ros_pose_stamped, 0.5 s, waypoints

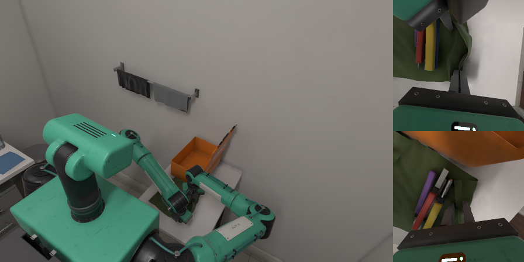R 558 -75 14, 2 -3 -100, 57 -82 3, 21. L 434 -84 16, 26 0 -97, -16 -99 -5, 2. Base. Camera -138 -368 1063, 72 33 -61, 49 -87 10
right_pose: {position: {x: 0.5579, y: -0.0747, z: 0.0140}, orientation: {x: 0.954, y: 0.299, z: 0.007, w: 0.016}}
right_gripper: {position: 0.0210}
left_pose: {position: {x: 0.4342, y: -0.0842, z: 0.0163}, orientation: {x: -0.988, y: 0.085, z: -0.129, w: 0.013}}
left_gripper: {position: 0.0020}
base: {forward: 0.0000, left: 0.0000, turn_left: 0.000}

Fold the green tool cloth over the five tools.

right_pose: {position: {x: 0.5582, y: -0.0739, z: 0.0118}, orientation: {x: 0.954, y: 0.299, z: 0.007, w: 0.016}}
right_gripper: {position: 0.0170}
left_pose: {position: {x: 0.4343, y: -0.0836, z: 0.0145}, orientation: {x: -0.988, y: 0.085, z: -0.129, w: 0.013}}
left_gripper: {position: 0.0029}
